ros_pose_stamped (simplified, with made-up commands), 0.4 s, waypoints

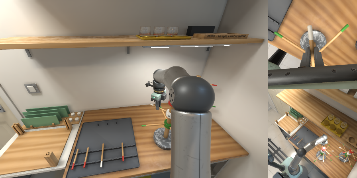R 553 -107 252, -6 -5 -100, 66 -75 0, 9. Base. Head -9 30. Camera 21 138 724, 85 -13 -51, -15 -99 0
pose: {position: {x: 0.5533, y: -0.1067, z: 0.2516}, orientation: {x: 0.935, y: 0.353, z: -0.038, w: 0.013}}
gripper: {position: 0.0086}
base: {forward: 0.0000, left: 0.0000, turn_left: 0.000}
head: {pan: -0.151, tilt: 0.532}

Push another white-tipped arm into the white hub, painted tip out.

pose: {position: {x: 0.5536, y: -0.1074, z: 0.2513}, orientation: {x: 0.931, y: 0.362, z: -0.043, w: 0.013}}
gripper: {position: 0.0000}
base: {forward: -0.0001, left: -0.0002, turn_left: 0.000}
